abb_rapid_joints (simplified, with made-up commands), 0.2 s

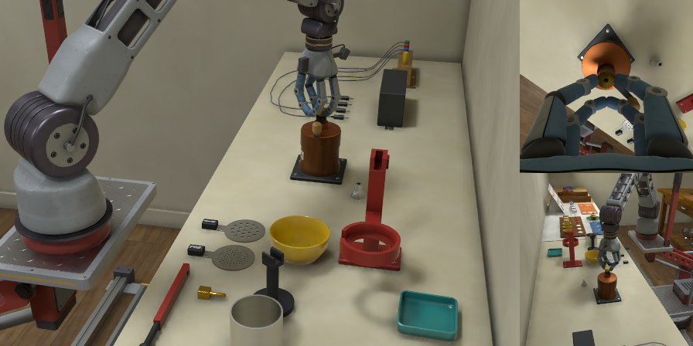R joints -52 40 84 0 57 92, 663 502 986, -1 -1 -100, 76 -65 0, 19, tips 19 -17 145, 18 18 145, -18 5 142, -18 -5 142. Torso joints 435. Camera 855 -997 1619, -19 86 -47, 98 21 0
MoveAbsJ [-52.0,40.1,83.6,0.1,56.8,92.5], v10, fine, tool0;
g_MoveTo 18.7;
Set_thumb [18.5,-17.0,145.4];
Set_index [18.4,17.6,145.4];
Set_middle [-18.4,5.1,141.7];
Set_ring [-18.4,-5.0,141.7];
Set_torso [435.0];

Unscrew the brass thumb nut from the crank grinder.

MoveAbsJ [-51.3,40.4,82.9,-0.3,57.1,61.4], v50, fine, tool0;
g_MoveTo 4.0;
Set_thumb [18.4,5.8,134.6];
Set_index [18.4,-15.9,127.7];
Set_middle [-18.4,-14.7,130.2];
Set_ring [-18.4,14.6,130.1];
